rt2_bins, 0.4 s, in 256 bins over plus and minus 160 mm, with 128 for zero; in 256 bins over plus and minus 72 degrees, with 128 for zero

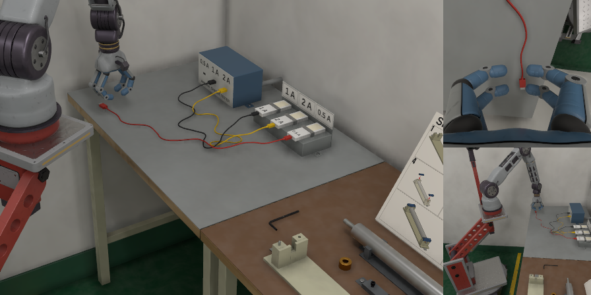R 681 106 55, -1 -5 -100, -95 32 -1, 28, tips 19 -22 131, 18 22 130, -18 22 131, -18 -22 131. Base. Camera -879 -1163 1096, 74 42 -52, 51 -86 2

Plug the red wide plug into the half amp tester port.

0 127 145 116 128 128 132 199 128 128 128 128 128 128 128 128 128 128 128 128 128 128 128
